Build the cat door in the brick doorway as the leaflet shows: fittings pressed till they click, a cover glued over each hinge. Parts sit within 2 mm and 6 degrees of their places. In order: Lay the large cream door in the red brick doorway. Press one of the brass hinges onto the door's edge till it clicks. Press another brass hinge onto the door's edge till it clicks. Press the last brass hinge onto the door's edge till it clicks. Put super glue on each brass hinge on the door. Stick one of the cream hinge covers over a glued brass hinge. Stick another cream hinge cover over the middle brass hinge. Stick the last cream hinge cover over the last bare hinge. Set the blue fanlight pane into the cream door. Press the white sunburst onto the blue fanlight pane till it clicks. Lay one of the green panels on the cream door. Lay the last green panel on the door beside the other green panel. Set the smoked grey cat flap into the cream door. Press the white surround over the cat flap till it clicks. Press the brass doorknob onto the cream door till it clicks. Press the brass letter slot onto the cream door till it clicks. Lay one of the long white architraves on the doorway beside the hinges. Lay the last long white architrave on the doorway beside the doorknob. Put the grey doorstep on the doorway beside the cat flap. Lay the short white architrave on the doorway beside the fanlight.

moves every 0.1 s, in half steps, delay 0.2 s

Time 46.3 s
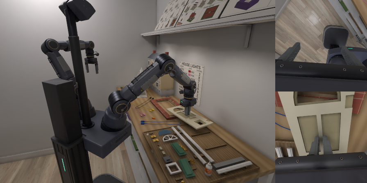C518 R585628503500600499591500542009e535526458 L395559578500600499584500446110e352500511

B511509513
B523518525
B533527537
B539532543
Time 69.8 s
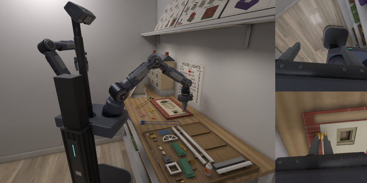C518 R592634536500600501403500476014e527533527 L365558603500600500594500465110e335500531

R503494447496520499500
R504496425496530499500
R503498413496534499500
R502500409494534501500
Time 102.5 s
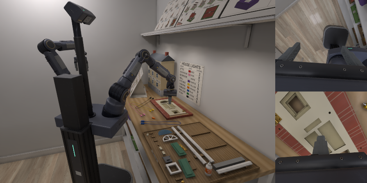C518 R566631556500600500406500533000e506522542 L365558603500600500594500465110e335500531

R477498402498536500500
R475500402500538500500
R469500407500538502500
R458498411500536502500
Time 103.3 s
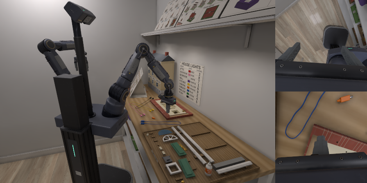C518 R552631515500600501439499579000e505511525 L365558603500600500594500465110e336500531

R439500421500538500500
R439498419500536500500
R437498420498536500500
R437500420498536500500
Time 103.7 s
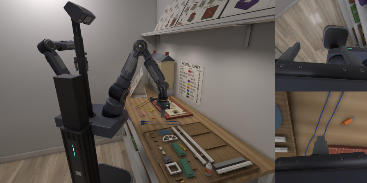C518 R539631497500600501464500593000e502506516 L365558603500600500594500465110e336500531

R439500421500538502500
R439500419500538502500
R439500419498536500500
R439500423498536500500
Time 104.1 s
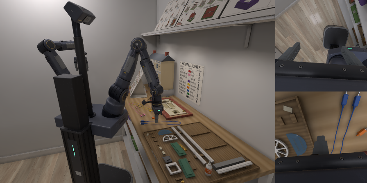C518 R523631477500600501495499600000e499502502 L365558603500600500594500465110e336500531

R444500431500532500500
R461500449500524500500
R476500469498514502500
R488500483498508502500
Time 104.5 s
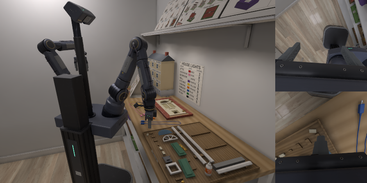C518 R512631463501600501519499598000e499502495 L365558603500600500594500465110e336500531

hold
hold
hold
hold
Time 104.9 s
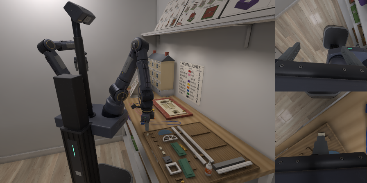C518 R509631458500600500526500597000e501503494 L365558603500600500594500465110e335500531

hold
R500500500
hold
R500500500
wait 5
R500510500
R500522500
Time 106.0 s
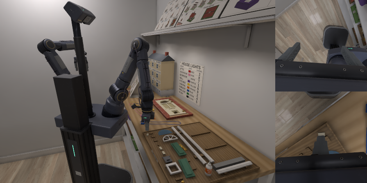C518 R509631459500600500526500597000e501503495 L365558603500600500594500465110e336500531

R498532500
R498534500500498498500
R498528500
R498518500500500500500
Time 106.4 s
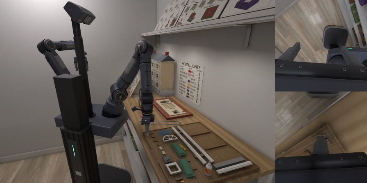C518 R509637459500600500526500597000e508507494 L365558603500600500594500465110e336500531

R498508498
R499504496500498500500
R501504490500494500500
R502504484500492500500
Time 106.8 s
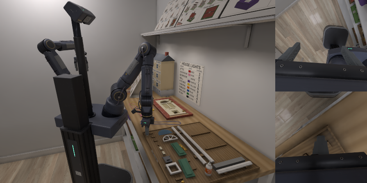C518 R509639459500600500525500597000e512510492 L365558603500600500594500465110e336500531

R503506479500492500500
R503506477498492500500
R505506477498490500500
R505506477498490500500
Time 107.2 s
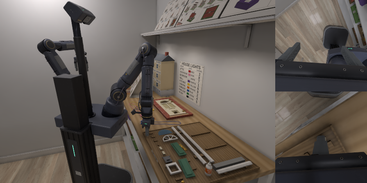C518 R509639456500600501519499598000e514511491 L365559603500600500594500465110e335500531

R503506479498492500500
R502506484498494500500
R500500500500500500510
R500500500500500500505
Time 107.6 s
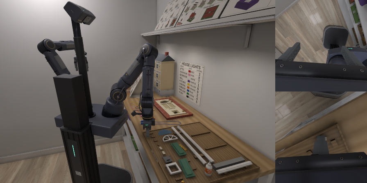C518 R509639453500600501514499599000e515512490 L365558603500600500594500465110e336500531

hold
hold
hold
R498500498
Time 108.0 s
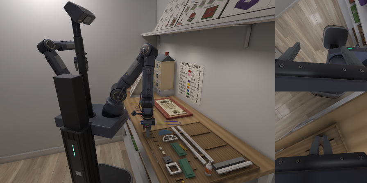C518 R510639454500600501514499599009e514512490 L365558603500600500594500465110e336500531

hold
R498494500
R498486500
R500476498
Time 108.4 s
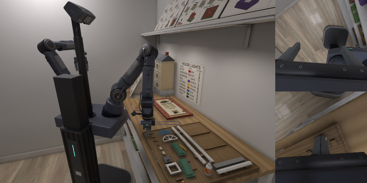C518 R509639453500600501514499599000e515512490 L365558603500600500594500465110e336500531

R500466500
R500464500
R498472500
R500486500
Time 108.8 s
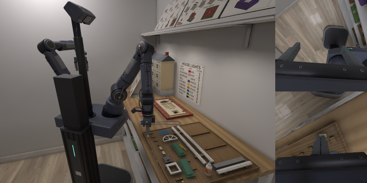C518 R510633453500600501514499599000e509508492 L365558603500600500594500465110e336500531

R500496500
hold
hold
hold
hold
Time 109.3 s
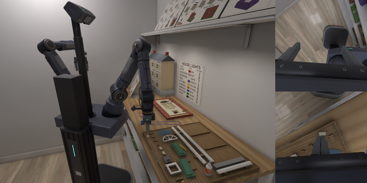C518 R509631453500600501514499599000e504505492 L365558603500600500594500465110e336500531

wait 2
R500508500
R502518502
R503528504
R503534504498500500500
R500530502
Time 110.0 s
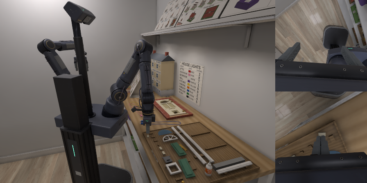C518 R510633454500600501514499599000e507506492 L365558603500600500594500465110e336500531

R498522500
R498512500
R500506500500496500500
R500504500500488500500
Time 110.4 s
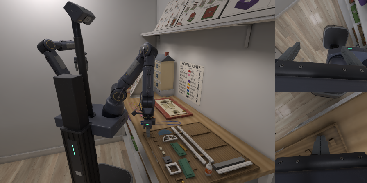C518 R510639454500600500514500599000e514512491 L365558603500600500594500465110e336500531

R500504500500478500500
R500504500500472500500
R498504500500468500500
R498504500500466500500
